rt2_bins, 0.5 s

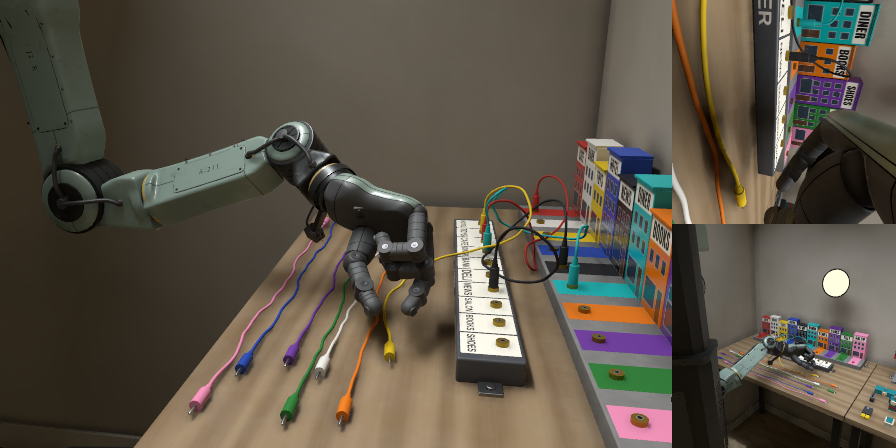R 369 -492 57, -46 -71 -53, 81 -58 7, 8, tips 19 37 148, 21 76 150, 8 52 90, -13 49 80. Base. Camera 12 -1022 330, 46 84 -28, 88 -48 -1

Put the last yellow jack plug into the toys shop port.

0 123 125 121 128 128 128 236 128 128 128 128 128 128 128 128 128 128 128 128 128 128 128
